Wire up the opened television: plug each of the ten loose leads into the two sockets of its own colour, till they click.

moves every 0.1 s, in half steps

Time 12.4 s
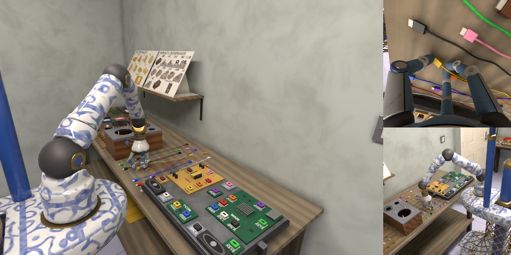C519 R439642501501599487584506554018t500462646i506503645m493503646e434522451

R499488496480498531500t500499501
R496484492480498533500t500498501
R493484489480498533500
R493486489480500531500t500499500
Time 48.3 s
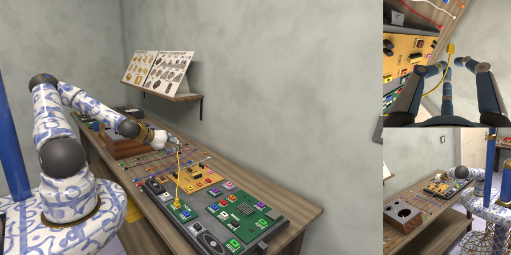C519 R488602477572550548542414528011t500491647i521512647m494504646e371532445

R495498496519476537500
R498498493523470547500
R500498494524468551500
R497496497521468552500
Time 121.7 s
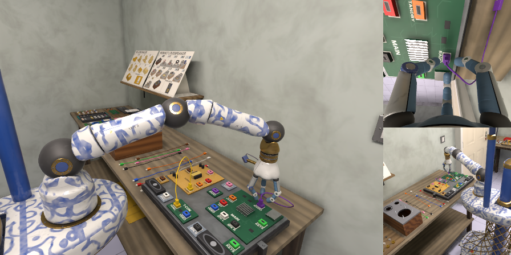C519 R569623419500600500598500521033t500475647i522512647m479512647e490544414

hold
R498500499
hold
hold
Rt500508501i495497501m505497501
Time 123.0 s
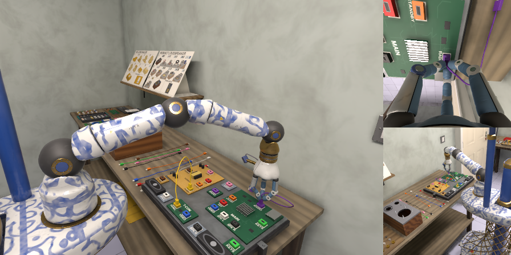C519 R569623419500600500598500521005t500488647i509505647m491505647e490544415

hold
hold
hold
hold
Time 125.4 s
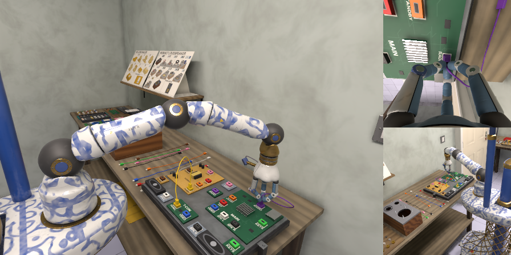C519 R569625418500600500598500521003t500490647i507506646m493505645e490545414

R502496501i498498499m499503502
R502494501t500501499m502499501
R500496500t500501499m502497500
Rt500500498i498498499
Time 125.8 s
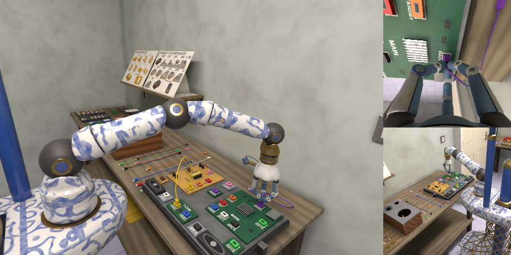C519 R570624418500600500598500521003t500489647i507505646m493505647e490545414

R500498500t500499500
Rm502498499
Rt500493499i503501500m497502500
hold
hold
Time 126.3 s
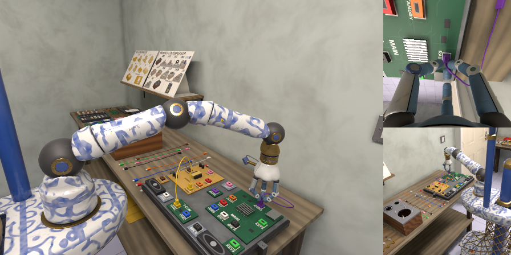C519 R570624418500600500598500521010t500482645i509505646m491505646e490545414

Rt500491500
Rt500489501
Rt500489501
Rt500492501
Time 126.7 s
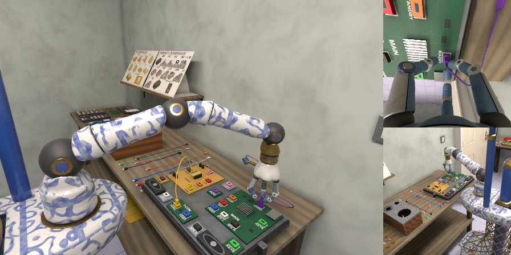C519 R570624418500600500598500521019t500471646i510505646m490506646e490545414

hold
hold
hold
R506500502
R511500506
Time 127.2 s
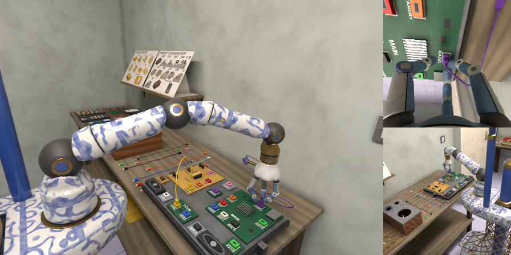C519 R570624418500600500598500521021t500468647i510505646m490506646e491546414

R509500505
hold
hold
Ri495498499m505497499
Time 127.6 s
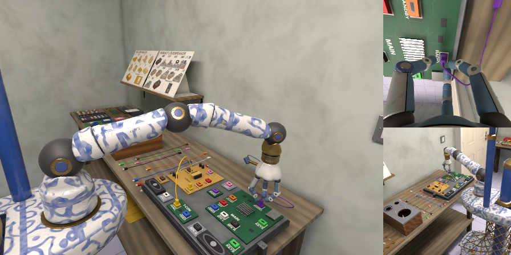C519 R571624419500600500598500521021t500468647i510505646m490506646e491548413

hold
Ri496498499
hold
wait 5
R501496509
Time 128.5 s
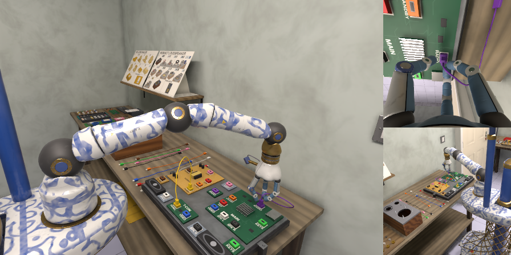C519 R571624419500600500598500521015t500468647i507504646m493504646e491548413

R502490518
R503486522504498501500
R504486525509492503500
R502486529522480504500
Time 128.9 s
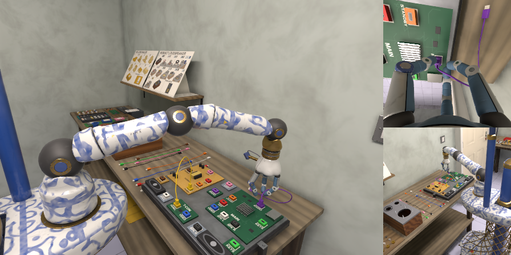C519 R572621425498600505597500526015t500468647i507503646m493503646e492550412

R498486533535472504500
R491484535543466505500
R485486535550460503500
R480488533552460502500
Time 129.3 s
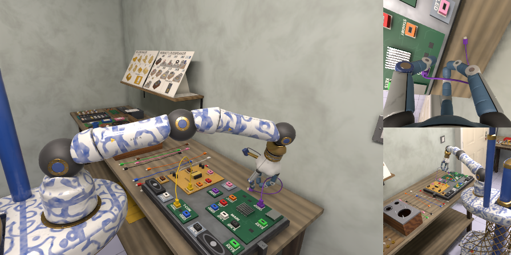C519 R569618434490593536586490549015t500468647i507503646m493503646e495551404

R475490529553462500500
R473492528552464498500
R473494526548468496500
R473496522538476501500
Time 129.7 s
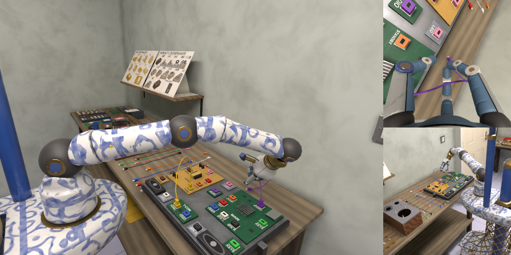C519 R563616441478574563572469562015t500468647i507503646m493503646e497553396

R477496517528484504500
R479496516518490502500
R482496515510494502500
R488498509
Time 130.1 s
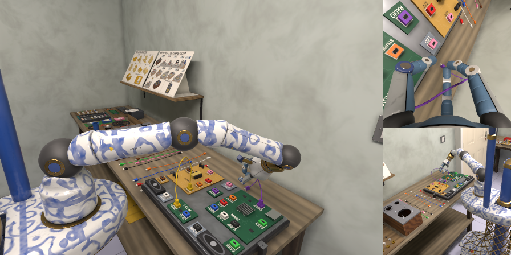C519 R559615444472566570568462563015t500468647i507503646m493503646e498554394

hold
hold
hold
hold
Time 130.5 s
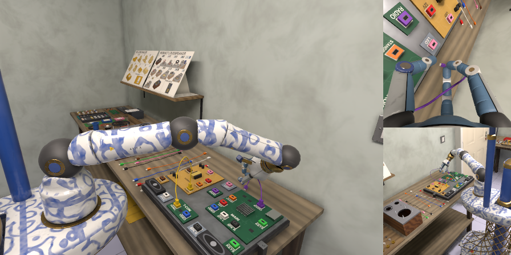C519 R559615444472566570568463563015t500468647i507503646m493503646e498554394

hold
hold
hold
hold
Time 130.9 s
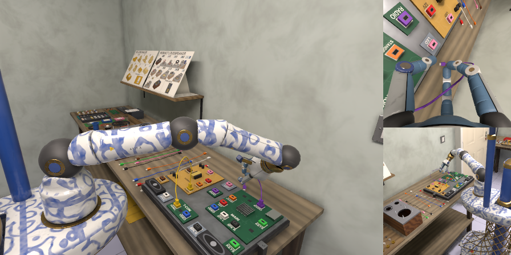C519 R559615444472566570568463563015t500468647i507503646m493503646e498554394

hold
hold
hold
hold
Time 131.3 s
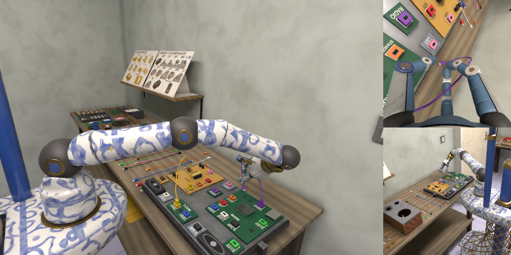C519 R559615444472566570568463563015t500468647i507503646m493503646e498554394

hold
hold
hold
hold
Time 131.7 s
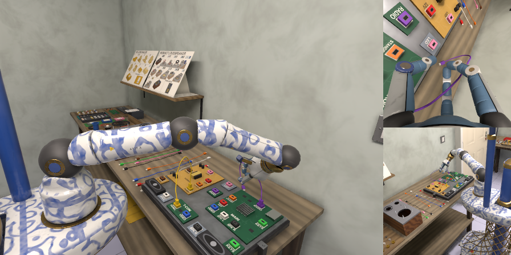C519 R559615444472566570568463563015t500468647i507503646m493503646e498554394

hold
hold
hold
hold
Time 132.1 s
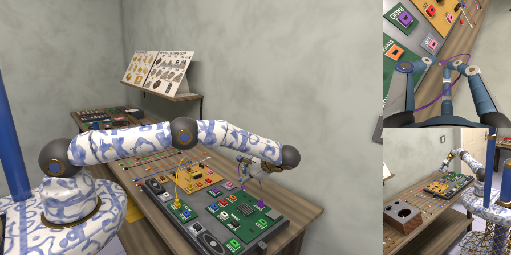C519 R559615444472566570568463563015t500468647i507503646m493503646e498554394

hold
hold
hold
hold
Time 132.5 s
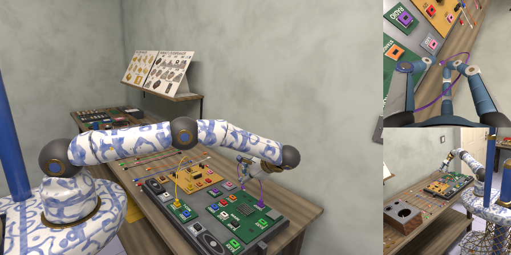C519 R559615444472566570568463563015t500468647i507503646m493503646e498554394

hold
hold
Rt500510500
Rt500506503
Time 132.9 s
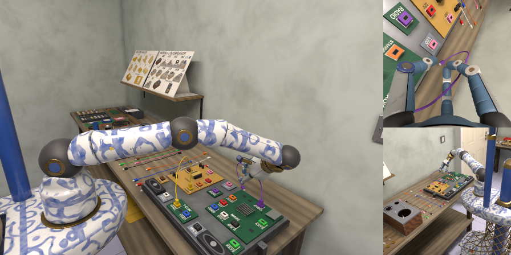C519 R559615444472566570568463563012t500472647i507503646m493503646e498554394

Rt500506503
Rt500507502
Rt500511499
Rt500513498
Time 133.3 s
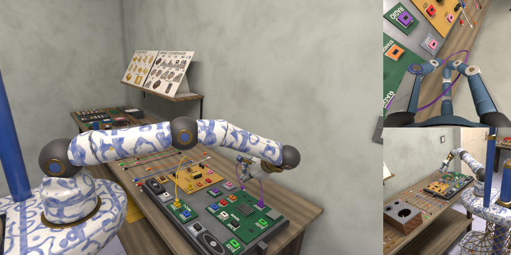C519 R559615444472566570568463563006t500482649i507503646m493503646e498554394

Rt500512497
hold
Rt500504499
hold
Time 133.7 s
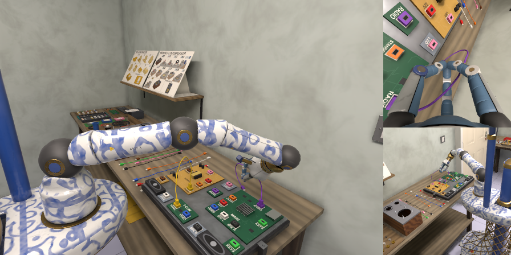C519 R559615444472566570568463563001t500491647i507504646m493504646e498554394

hold
hold
hold
Ri506504500
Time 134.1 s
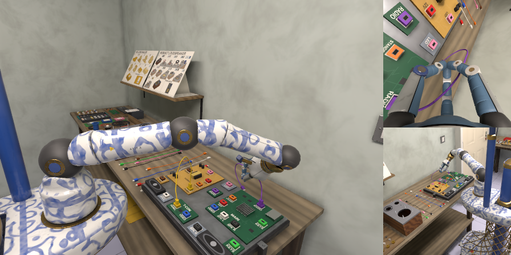C519 R559615444472566570568463563001t500491647i507504646m493504646e498554394

hold
hold
Ri506504500
Ri507504500
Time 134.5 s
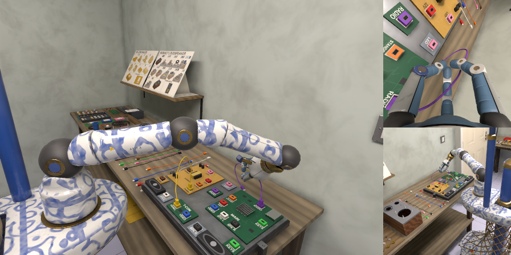C519 R559615444472566570568463563005t500491647i514508646m494504646e498554394

Ri508504501
Ri506503501
Ri504502501
hold
hold
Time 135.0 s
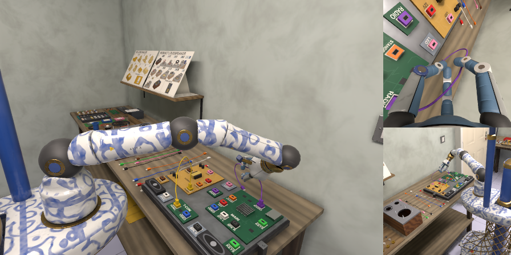C519 R559615444472566570568463563011t500491647i521512647m494504646e498554394

R493488512
R488478528
R484472539e488466528
R483470547502500501500e485468531
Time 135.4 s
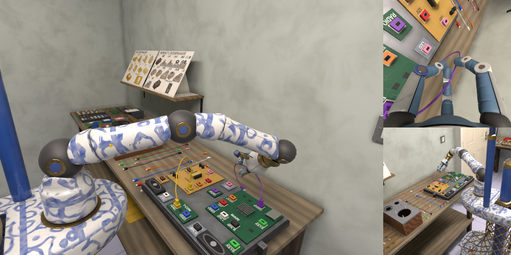C519 R556611449472566570568463563011t500491647i521512647m494504646e496549398

R479468558504500501500
R474468565
R471470575502500501500
R469474580
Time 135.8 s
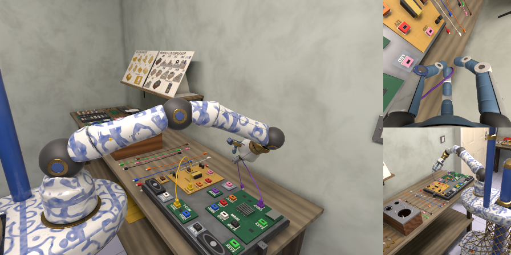C519 R551605463471564571569462562011t500491647i521512647m493504646e492541405

R468480582
R469484578
R473490569
R476494559
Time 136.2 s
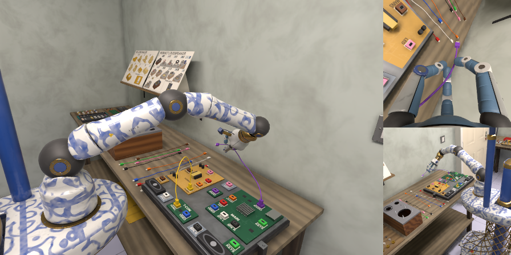C519 R544601480471564571569462562011t500491647i521512647m494504646e488537412

R480498550
R482500543
R488500532
R492500523
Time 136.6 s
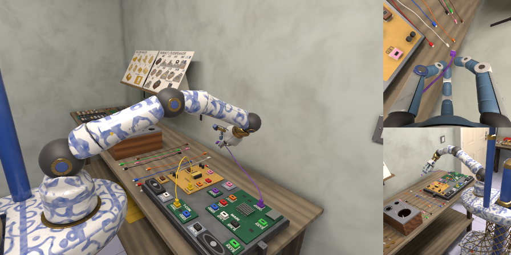C519 R540601490471564571569462562011t500491647i521512647m494504646e486537417

R496500511
R497500503
hold
R500500500
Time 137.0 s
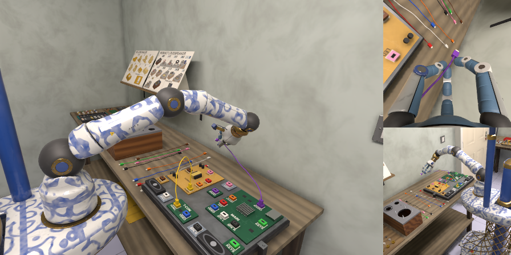C519 R539601491471564571569462562011t500491647i521512647m494504646e485537417

hold
hold
hold
Ri494497500
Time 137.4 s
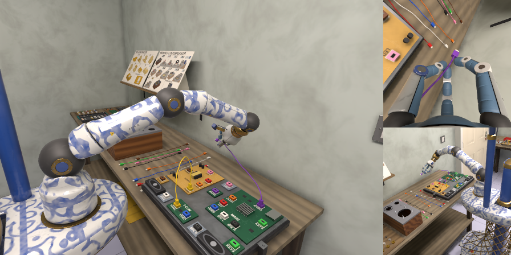C519 R540601491471564571569462562011t500491647i521512647m494504646e485537417

hold
hold
hold
hold
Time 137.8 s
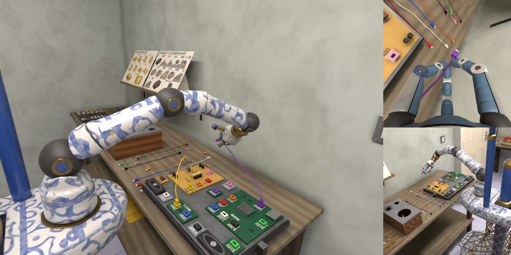C519 R540601491471564571569462562006t500491647i516509647m494504646e485537417

hold
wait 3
R496500511
R492500523502498501500
R489498526
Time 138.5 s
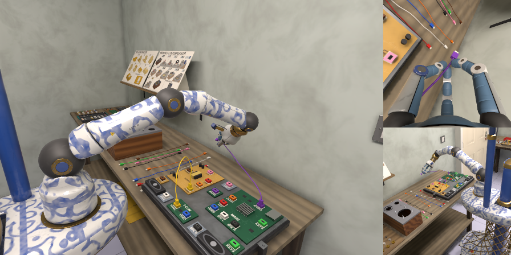C519 R539602493471564571569462562006t500491647i515509647m494504646e485538418

R492498523500498500500
R493498519
R495500515
hold
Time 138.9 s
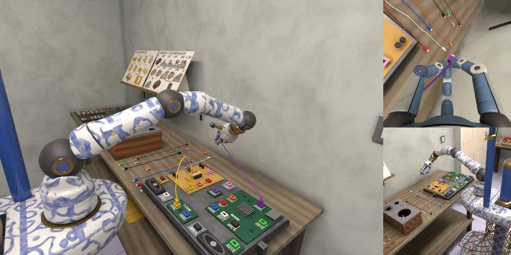C519 R537601498470564571568462563005t500491647i514508646m494504646e485539420

hold
R503500492
R505500485
hold
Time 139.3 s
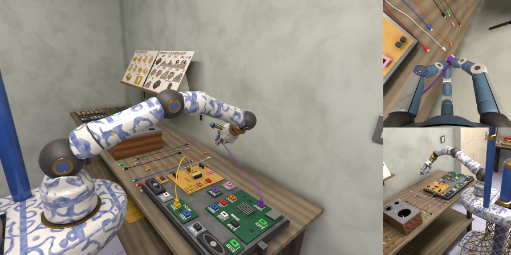C519 R538601497470564571568462563006t500491647i515509647m494504646e485539420

hold
hold
hold
hold
Ri496497500
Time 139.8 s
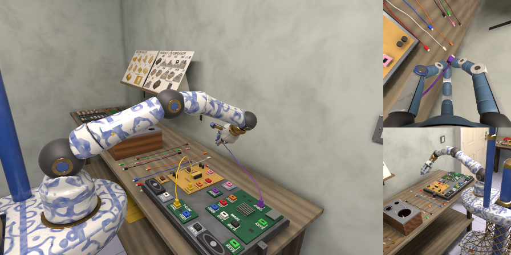C519 R538601496470564571568462563006t500491647i515509647m494504646e485539419

hold
hold
Ri496498500
Ri496498500
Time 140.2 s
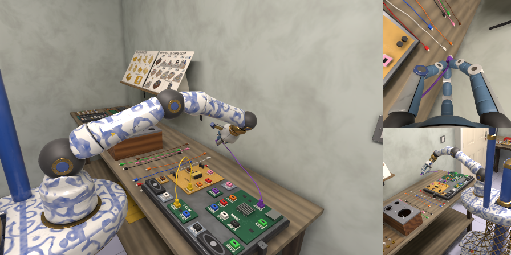C519 R538601496470564571568462563003t500491647i511506647m494504646e485539419

Ri496498500
hold
hold
hold
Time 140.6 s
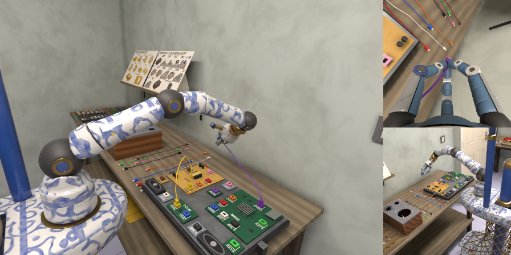C519 R538601496470564571568462563001t500491647i509505648m494504646e485539419

hold
hold
R505498481e498496499
R510498461497502501500i498499499e501490492
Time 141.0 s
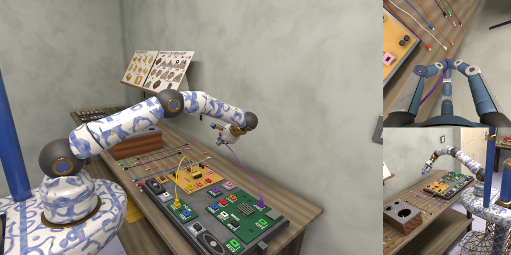C519 R539601493470564571568462563001t500491647i509505648m494504646e485538419

R510498448489510507500
R507498441479518511500
R497496439468528518500
R490494441460536524500
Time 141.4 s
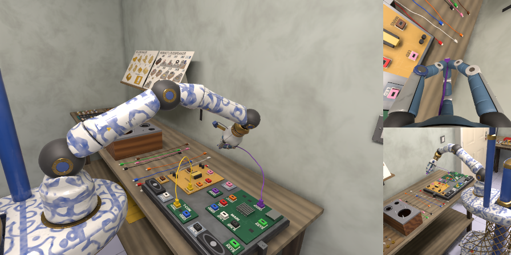C519 R539601480474573563581481555001t500491647i509505647m494504646e482531417

R484494443458542523500
R482496444458546521500
R480496444459548519500
R482494444458550517500
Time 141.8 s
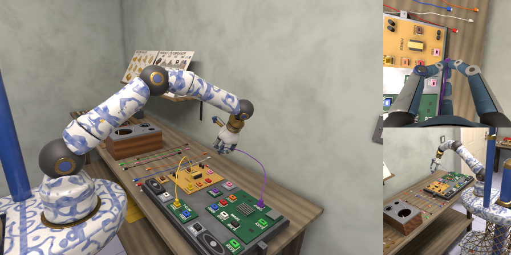C519 R536601467482587546597507525001t500491647i509505647m494504646e474521419

R481494446459550513500
R481496446461552509500
R481496446461554507500e454476528
R481496446464554504500e453480530
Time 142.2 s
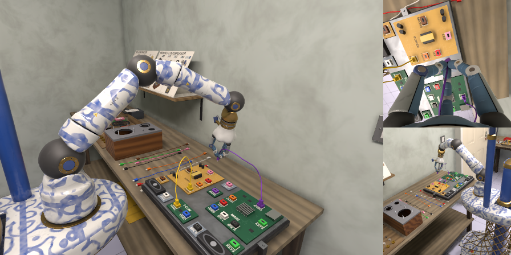C519 R532600454490596525597515481001t500491647i509505647m494504646e464514424

R481500446466556500500
R481504446467556498500
R483516447470550495500
R484532451474542495500
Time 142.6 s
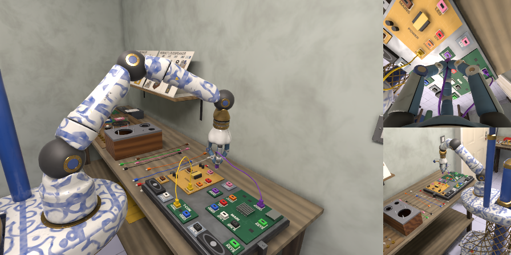C519 R528602442498600505582504443001t500491647i509505647m494504646e455510429

R487546465484528496500
R494552481492512497500
R499546491
R499536497
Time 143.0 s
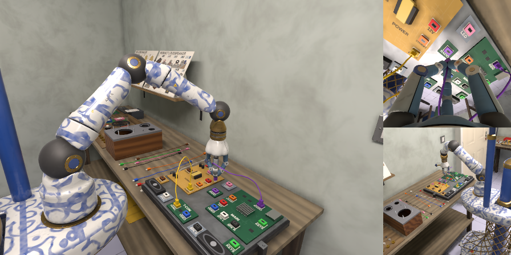C519 R527613438500600500576500436001t500491647i509505647m494504646e454513432

R500518500
R500504500500500500500
hold
hold
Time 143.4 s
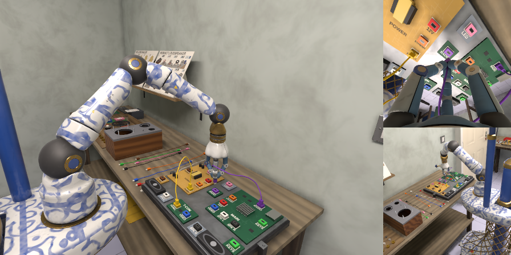C519 R527614438500600500576500436001t500491647i509505647m494504646e455514433

R500502500500480500500
R500504500500460500500
R500504500500446500500
R500502500500436500500
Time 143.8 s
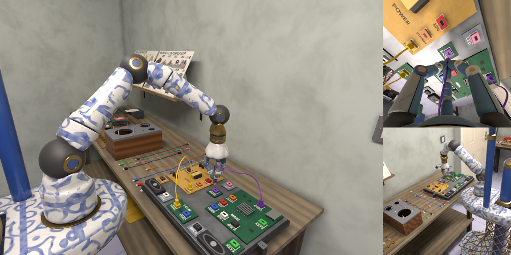C519 R527615438500600500593500463001t500491647i509505647m494504646e456513431

R498502499500432500500e504494489
R498502499500432500500
R500502500500434500500
R501502498500434500500
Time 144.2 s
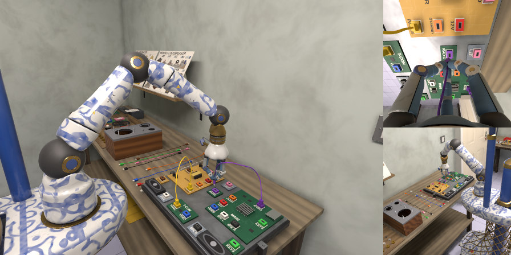C519 R527615438500600500599500514001t500491647i509505647m494504646e458511428

R500502500500432500500
R500502500500432500500
R501502498501434498500
R501502498501434498500
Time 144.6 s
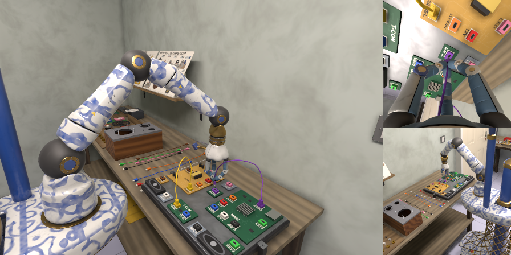C519 R527616438500600500583500556001t500491647i509505647m494504646e460510423

R498502499500432500500
R500504500498432499500
R500504500498434499500
R500502500500438500500
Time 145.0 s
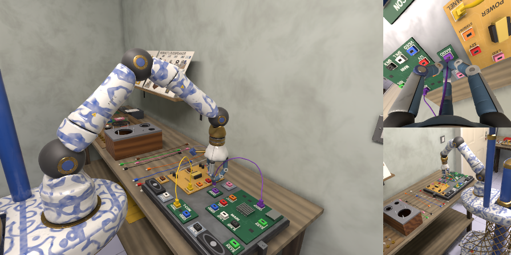C519 R527617438500600500539500592001t500491647i509505647m494504646e461509419

R500504500500450500500
R502506501500466500500
R504508501500482500500
R504510501
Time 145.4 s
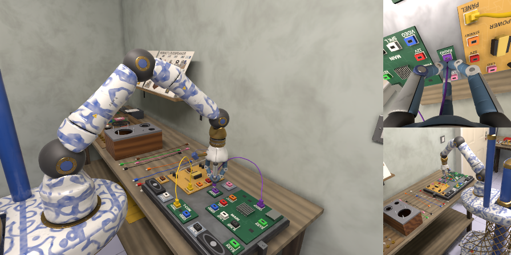C519 R527619438500600500517500599001t500491647i509505647m494504646e463509418

hold
hold
hold
R508506495512500515500e530518488
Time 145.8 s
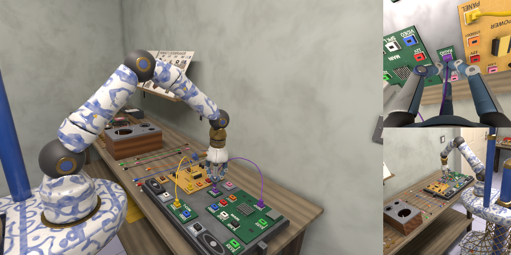C519 R527619438499600501517499599001t500491647i509505647m494504646e464510418

R517510489523500532500
R521512489526500535500
R516510491524500528500
R508504495515500516500
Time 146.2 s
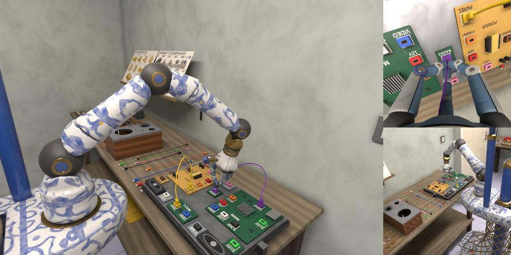C519 R530622436477596517519487597001t500491647i509505647m494504646e476518411

hold
hold
R500500500
hold
hold
